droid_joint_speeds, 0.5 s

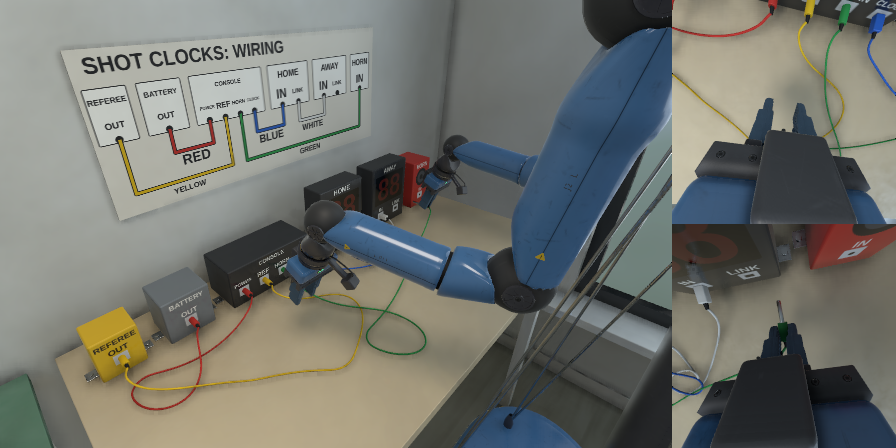R joints 7 12 80 2 -71 -7, 594 -267 75, 37 -1 -93, 0 -100 1, 13. L joints 20 1 100 7 -81 -20, 506 339 111, 37 0 -93, 0 -100 0, 31. Torso joints 787. Base. Camera -7 730 640, 63 -61 -49, -70 -71 -3

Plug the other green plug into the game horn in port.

[0.33, 0.17, -0.32, 0.14, 0.13, -0.37, 0.93, 0.00, 0.00, 0.00, 0.00, 0.00, 0.00, 0.67, 0.000, 0.000, 0.000, 0.000]
